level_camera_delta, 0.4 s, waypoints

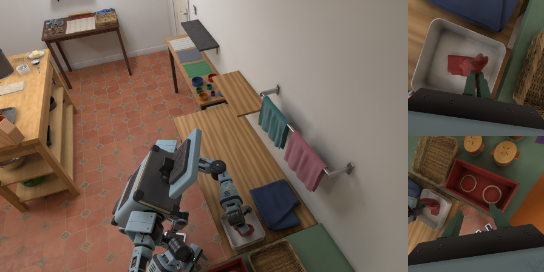R -71 1316 392, 42 90 -7, -51 17 -84, 60. L 172 1475 643, 33 93 15, 44 -1 -90, 6. Base. Camera 2349, -3 73 68, 100 4 0

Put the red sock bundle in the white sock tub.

R500500500 L498518506492499496501
